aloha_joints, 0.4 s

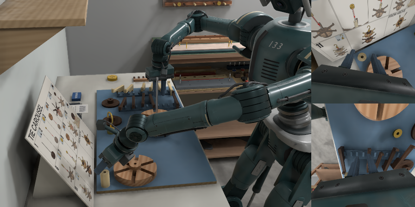R joints 86 70 -96 115 -98 84 -53, 398 -327 93, 1 -5 -100, 99 16 0, 23. L joints 92 24 -118 57 -57 34 -26, 686 132 87, 43 -41 -80, -70 -72 -1, 48. Torso joints 442. Base. Camera 759 1068 756, -22 -87 -44, -97 24 1
[1.606, 0.415, -2.060, 0.988, -0.993, 0.593, -0.448, 0.44, 1.499, 1.218, -1.675, 2.005, -1.709, 1.461, -0.931, 0.21, 0.442, 0.000, 0.000, 0.000]

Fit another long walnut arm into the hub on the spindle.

[1.613, 0.417, -2.061, 0.992, -0.993, 0.597, -0.444, 0.44, 1.539, 1.265, -1.755, 1.839, -1.690, 1.407, -0.917, 0.21, 0.438, 0.000, 0.000, 0.000]
